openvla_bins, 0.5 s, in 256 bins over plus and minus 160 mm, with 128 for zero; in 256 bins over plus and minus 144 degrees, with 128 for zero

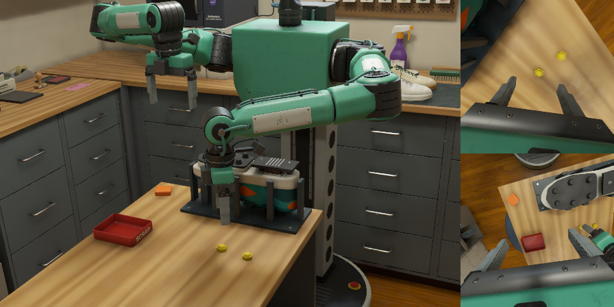R -146 -133 1383, 4 93 38, 87 15 -47, 110. L -17 133 1265, 4 93 37, 14 36 -92, 75. Base. Camera 1547, -4 -93 -37

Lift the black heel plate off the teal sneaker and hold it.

128 128 128 128 128 128 255 165 50 142 128 139 133 175 128 128 128
